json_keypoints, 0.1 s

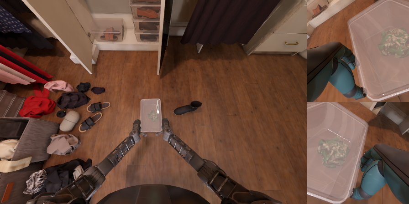R 371 -92 133, 0 5 -100, 100 -5 0, 53, tips 13 14 124, 20 82 125, 4 82 125, -13 83 122. L 360 131 134, 0 -6 -100, -99 -15 1, 55, tips 12 -12 124, 20 -82 125, 4 -82 125, -12 -82 122. Base. Head 0 69. Camera 216 0 1150, 36 0 -93, 0 -100 0
{"right": {"points": [371.0, -98.4, 253.1, 334.9, -90.5, 133.2, 407.8, -94.4, 133.2], "thumb": [12.9, 13.8, 124.3], "index": [20.0, 81.7, 125.1], "middle": [4.1, 81.7, 125.2], "ring": [-12.5, 82.5, 121.7]}, "left": {"points": [359.9, 137.8, 253.9, 322.7, 125.6, 134.4, 397.0, 136.6, 133.7], "thumb": [12.1, -11.8, 124.1], "index": [19.9, -81.6, 124.8], "middle": [4.0, -82.2, 124.8], "ring": [-12.3, -82.4, 122.0]}, "base": [0.0, 0.0, 0.000], "head": [0.000, 1.198]}

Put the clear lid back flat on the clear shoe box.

{"right": {"points": [370.7, -94.8, 249.0, 334.6, -86.6, 129.1, 408.2, -90.2, 129.3], "thumb": [14.7, 12.9, 124.8], "index": [21.4, 81.8, 125.2], "middle": [4.1, 81.9, 125.2], "ring": [-12.5, 82.7, 120.9]}, "left": {"points": [359.6, 134.1, 248.9, 322.8, 121.7, 129.3, 396.9, 132.4, 128.9], "thumb": [15.1, -11.6, 124.3], "index": [21.3, -81.6, 124.9], "middle": [4.1, -81.5, 124.9], "ring": [-12.3, -82.6, 122.0]}}
